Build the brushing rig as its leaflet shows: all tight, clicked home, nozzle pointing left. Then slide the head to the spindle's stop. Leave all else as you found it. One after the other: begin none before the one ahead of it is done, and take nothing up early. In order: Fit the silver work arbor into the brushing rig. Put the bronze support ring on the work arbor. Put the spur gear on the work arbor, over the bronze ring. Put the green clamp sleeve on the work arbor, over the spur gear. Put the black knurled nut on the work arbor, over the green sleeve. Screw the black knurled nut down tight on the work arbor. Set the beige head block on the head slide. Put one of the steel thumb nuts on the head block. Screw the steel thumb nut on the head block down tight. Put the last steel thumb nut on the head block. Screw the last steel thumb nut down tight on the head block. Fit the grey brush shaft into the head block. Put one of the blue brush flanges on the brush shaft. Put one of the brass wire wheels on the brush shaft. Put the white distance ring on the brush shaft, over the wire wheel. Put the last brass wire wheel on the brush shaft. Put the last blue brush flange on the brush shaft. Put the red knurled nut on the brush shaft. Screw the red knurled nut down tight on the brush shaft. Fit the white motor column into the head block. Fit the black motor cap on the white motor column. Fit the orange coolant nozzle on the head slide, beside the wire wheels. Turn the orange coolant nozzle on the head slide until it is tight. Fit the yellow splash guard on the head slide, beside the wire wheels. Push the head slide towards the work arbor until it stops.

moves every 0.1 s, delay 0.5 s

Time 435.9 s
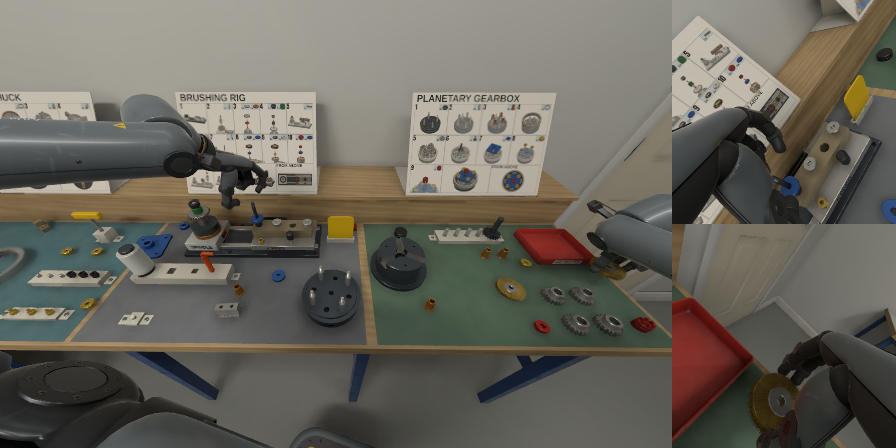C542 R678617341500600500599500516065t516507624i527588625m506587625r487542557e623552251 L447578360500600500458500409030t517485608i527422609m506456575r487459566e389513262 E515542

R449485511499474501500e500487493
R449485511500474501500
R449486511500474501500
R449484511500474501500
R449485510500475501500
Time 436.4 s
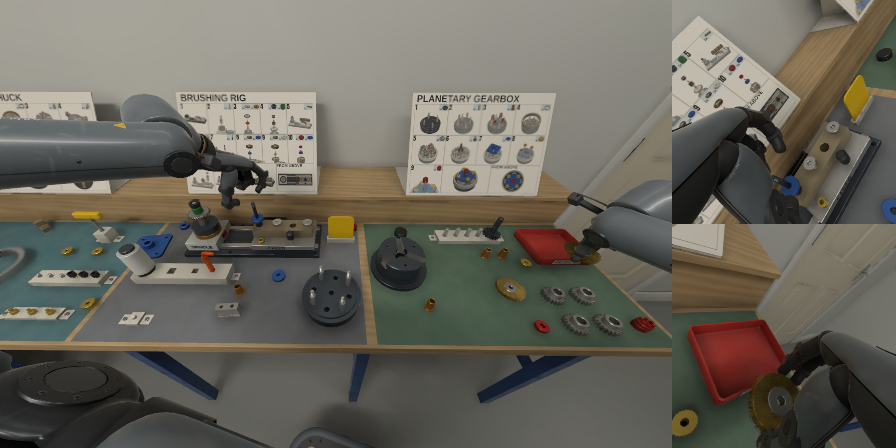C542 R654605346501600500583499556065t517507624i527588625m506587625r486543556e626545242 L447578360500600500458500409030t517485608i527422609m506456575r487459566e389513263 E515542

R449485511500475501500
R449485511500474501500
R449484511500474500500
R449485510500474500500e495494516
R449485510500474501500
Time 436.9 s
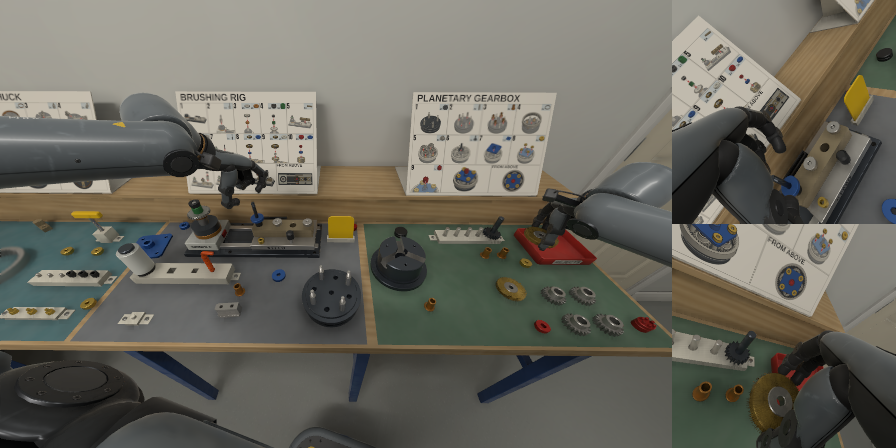C542 R627597352501600500547500588065t517507624i527588625m506587625r486543556e626540239 L447578360500600500458500409030t517485608i527422609m506456575r487459566e390513262 E515542

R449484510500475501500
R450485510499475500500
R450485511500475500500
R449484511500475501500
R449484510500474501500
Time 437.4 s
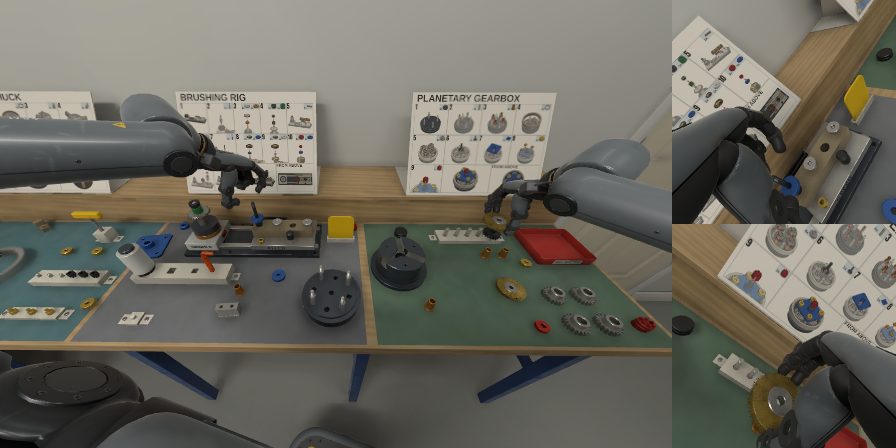C542 R600590357501600500501500600065t517507624i527588625m506587625r486543556e625539244 L447578360500600500458500409030t517485608i527422609m506456575r487459566e390513262 E515542

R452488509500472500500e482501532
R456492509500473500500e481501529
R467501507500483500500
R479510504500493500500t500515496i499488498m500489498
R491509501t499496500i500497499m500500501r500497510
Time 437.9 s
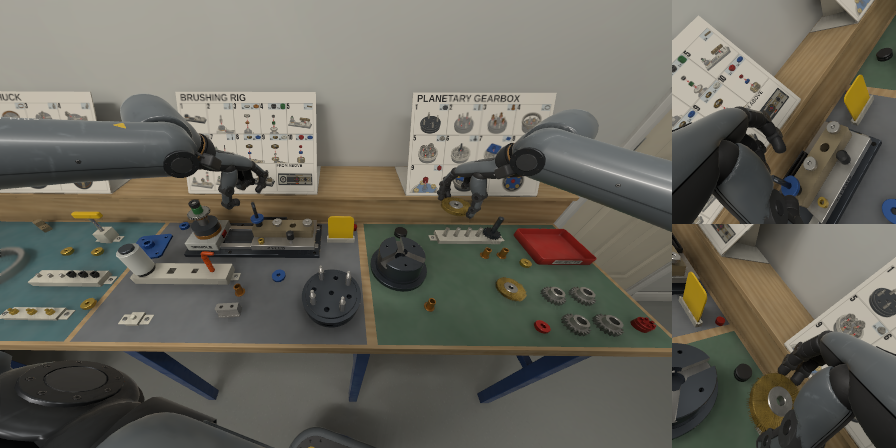C542 R572581363500600500455500589065t517507624i527588625m506587625r486543556e620539257 L447578360500600500458500409030t517485608i527422609m506456575r487459566e390513262 E515542

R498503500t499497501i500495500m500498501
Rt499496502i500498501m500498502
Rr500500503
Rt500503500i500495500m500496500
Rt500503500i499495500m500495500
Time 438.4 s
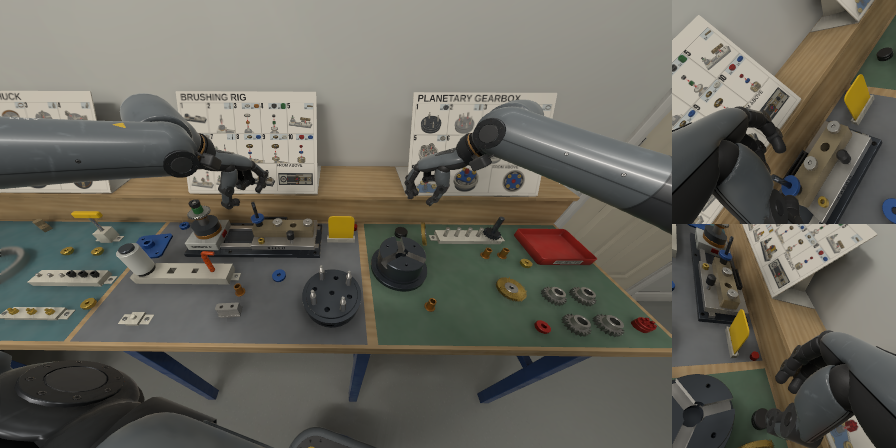C542 R554581366501600500429501571025t518531622i526573624m506572623r486543557e612540270 L447578360500600500458500409030t517485608i527422609m506456575r487459566e390513262 E515542

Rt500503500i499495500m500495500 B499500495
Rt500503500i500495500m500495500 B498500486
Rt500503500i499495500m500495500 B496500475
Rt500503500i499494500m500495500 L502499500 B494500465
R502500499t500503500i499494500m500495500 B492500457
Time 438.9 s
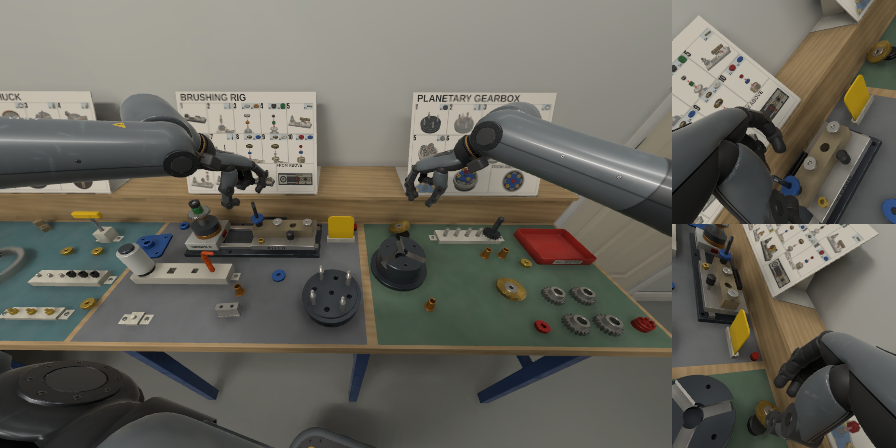C542 R554581366501600500429500571025t517528623i525569625m506569625r487540567e612541271 L447578360500600500458500409030t517485608i527422609m506456575r487459566e390513262 E515542

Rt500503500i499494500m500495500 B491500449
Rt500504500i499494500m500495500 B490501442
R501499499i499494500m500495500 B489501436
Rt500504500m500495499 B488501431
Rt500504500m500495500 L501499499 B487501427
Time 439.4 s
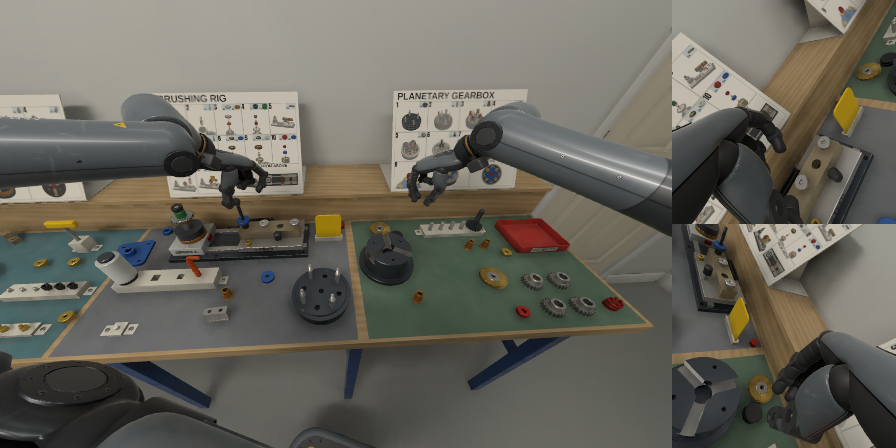C542 R554581366501600500429501571012t517532623i525560625m506561625r487540567e611541273 L447578360500600500458500409030t517485608i527422609m506456575r487459566e389513261 E515542

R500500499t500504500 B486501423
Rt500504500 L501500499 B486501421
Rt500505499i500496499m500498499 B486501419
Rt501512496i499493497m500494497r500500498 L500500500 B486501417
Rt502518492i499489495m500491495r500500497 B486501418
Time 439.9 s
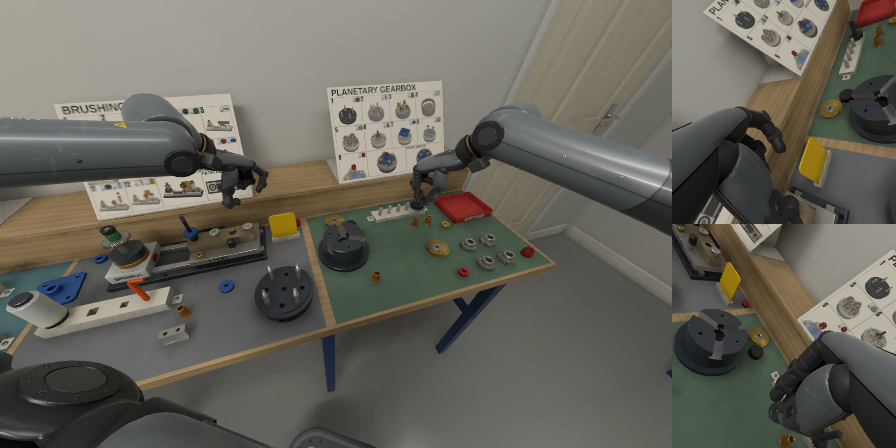C542 R554581366501600500429500571000t517537623i524552625m506554624r487540567e610541274 L447578360500600500458500409030t517485608i527422609m506456575r487459566e388514260 E515542

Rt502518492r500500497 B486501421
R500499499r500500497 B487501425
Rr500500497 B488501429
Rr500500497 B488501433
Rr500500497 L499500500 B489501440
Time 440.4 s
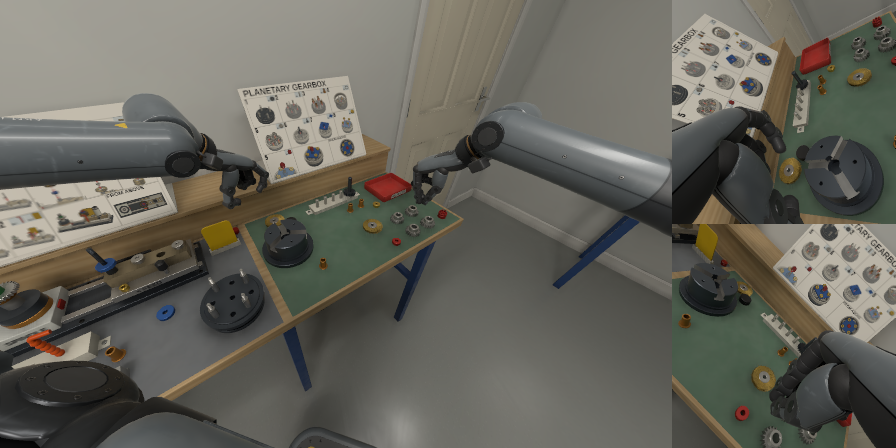C542 R554581366501600500429500571000t517541623i524551625m506549624r487540566e610541275 L447578360500600500458500409030t517485608i527422609m506456575r487459566e388514260 E515542

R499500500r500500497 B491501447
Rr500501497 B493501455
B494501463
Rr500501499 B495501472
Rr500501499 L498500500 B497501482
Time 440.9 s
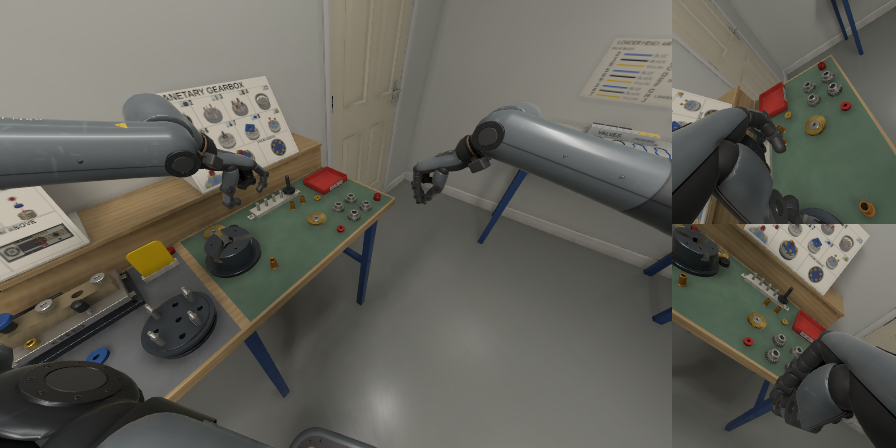C542 R554581366501600500429500571000t516543622i524552625m506549623r487540561e611541273 L447578360500600500458500409030t517485608i527422609m506456575r487459566e388514261 E515542

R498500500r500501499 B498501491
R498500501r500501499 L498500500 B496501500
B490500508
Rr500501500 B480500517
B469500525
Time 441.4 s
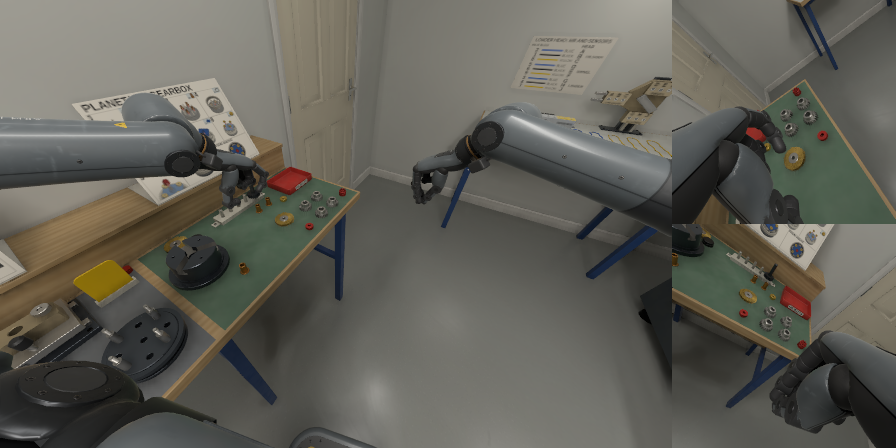C542 R554581366501600500429500571000t516543622i524552625m506549623r487541557e611541271 L447578360500600500458500409030t517485608i527422609m506456575r487459566e389514262 E515542

R497496495 L498498495 B460499533
R497497496501499500500 B452498541
B446497546
R499500500500500500500 L499500499 B440497548
B435497550
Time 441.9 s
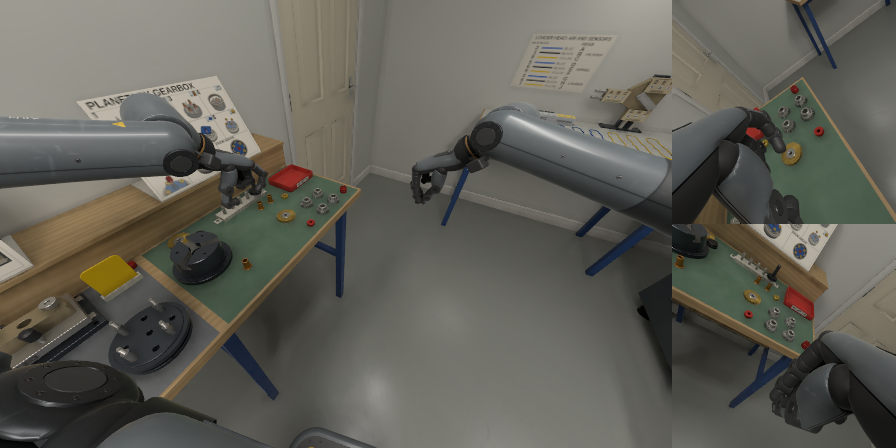C542 R554582366501600500429501571000t516543622i524552625m506549623r486543556e612541270 L447578360500600499458499409030t517485608i527422609m506456575r487459566e390513263 E515542

B432496552
L500498497 B431496553
B431496552
B432496549
B435496547
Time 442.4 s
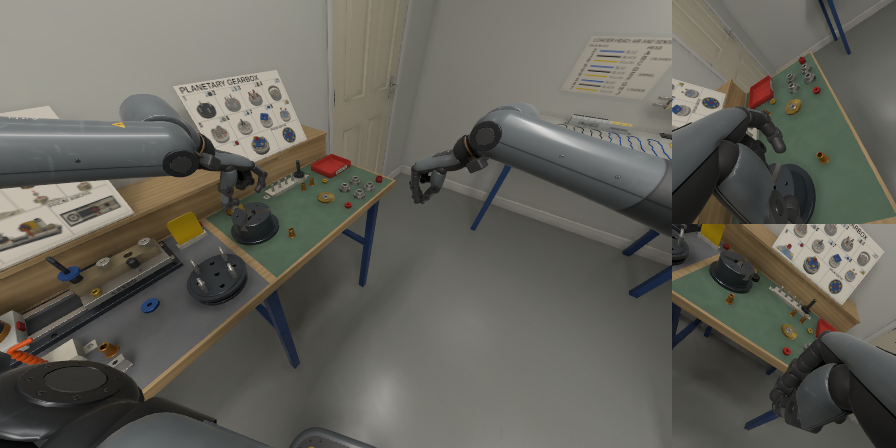C542 R553582366500600500429500570000t516543622i524552625m506549623r486543557e613541272 L447578360500600499458500409030t517485608i527422609m506456575r487459566e392513267 E515542

B440496543
B445497537
B452498531
R502501501 B460498525
R503501501 B469498521
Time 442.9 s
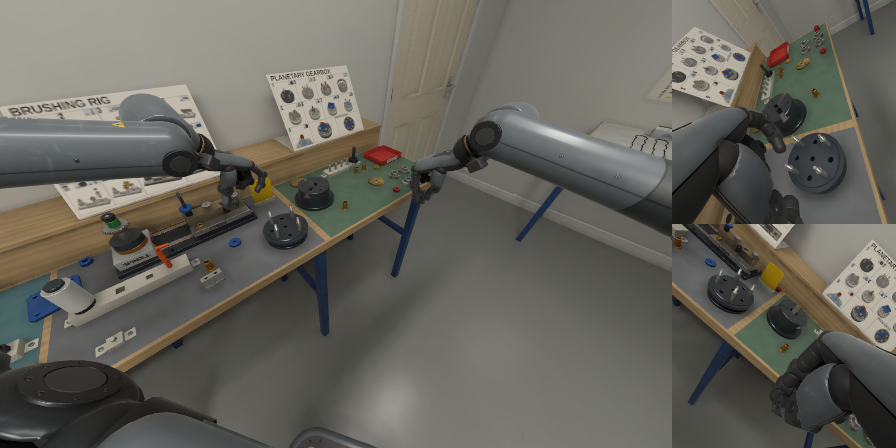C542 R554581366501600500429500570000t516543622i524552625m506549623r486543557e614541272 L447578360500600500458500409030t517485608i527422609m506456575r487459566e392513267 E515542

L502501503 B479499514
R502502502 L502501503 B489499505
B499499503
B507499511
B516499525
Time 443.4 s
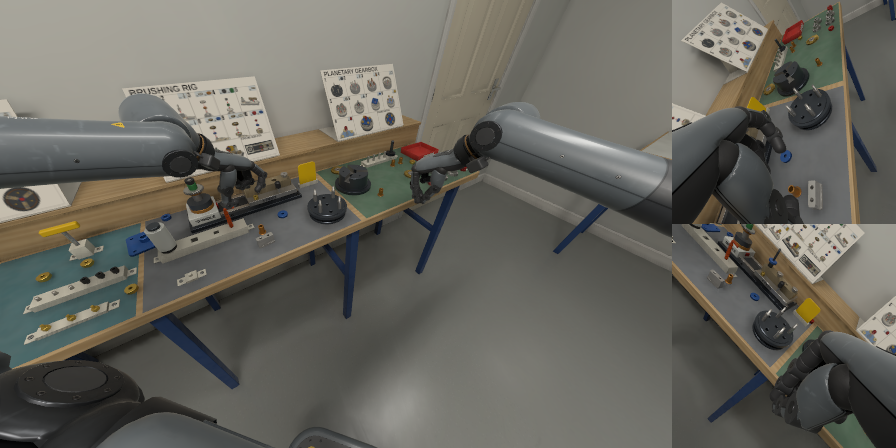C542 R554581367501600501429500570000t516543622i524552625m506549623r486543557e612541272 L447578360501600500458500409030t517485608i527422609m506456575r487459566e390513263 E515542

R498501502 B524500540
L497502502 B531501552
R497501503 L497502502 B537502562
R498500502 B544502568
R499500501 B549503575
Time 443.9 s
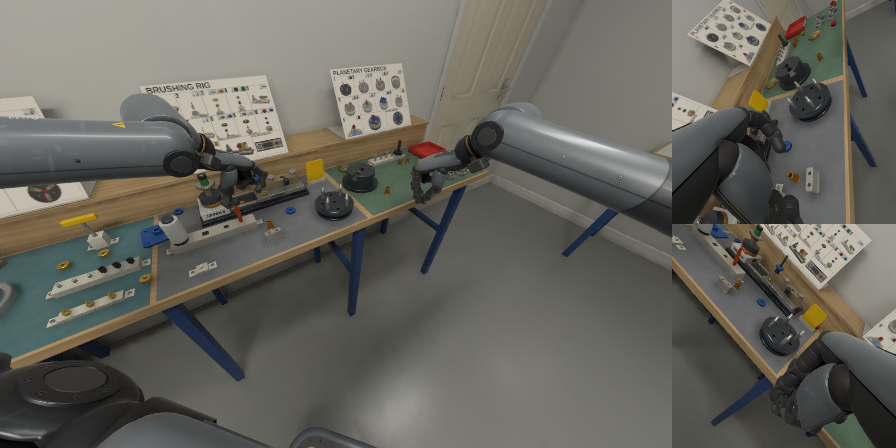C542 R554581366500600501429500570000t516543622i524552625m506549623r486543557e611541270 L447578360500600500458500409030t517485608i527422609m506456575r487459566e389513263 E515542

B552504580
L498501501 B554504583
L497501500500499500500 B555505583
B555505583
B554505581
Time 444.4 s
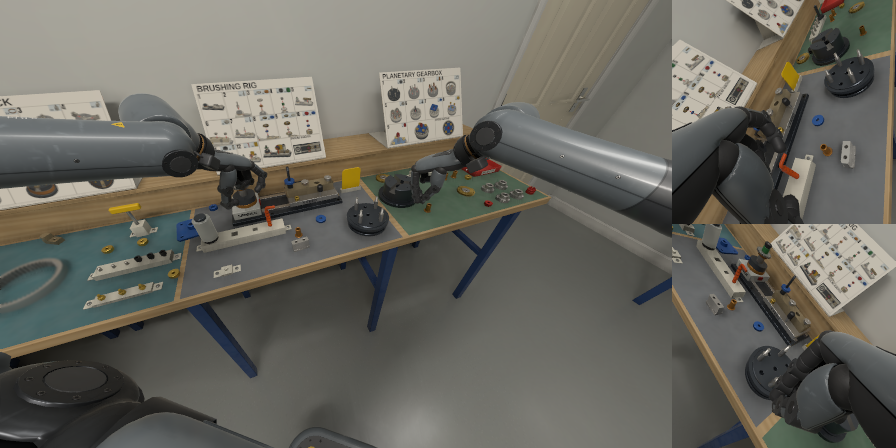C542 R553581367500600501429500570000t516543622i524552625m506549623r486543557e612541266 L447578360500600500458500409030t517485608i527422609m506456575r487459566e390513263 E515542

B552505574
B547504568
B542503559
B536503549
L501498498 B529502540
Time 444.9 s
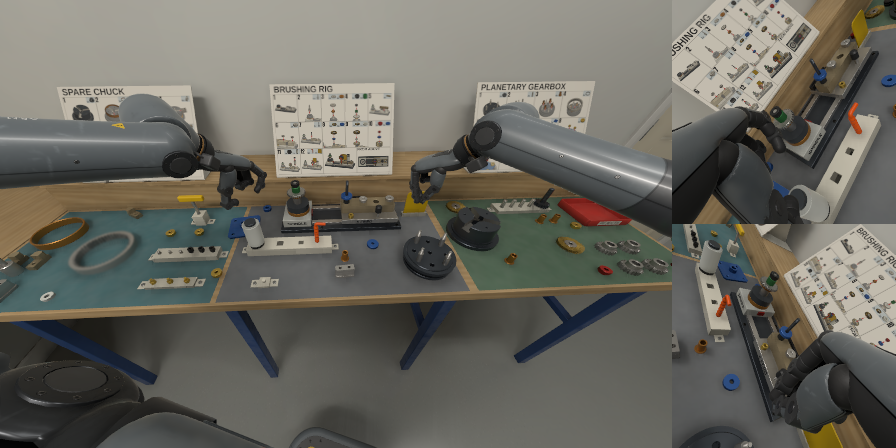C542 R553581366500600500429500570000t516543622i524552625m506549623r486543557e612541265 L446578360500600500459500409030t517485608i527422609m506456575r487459566e390513262 E515542

R501499498 B522502529
B514501516
R502499497 L502498498500501500500
hold
L501498497
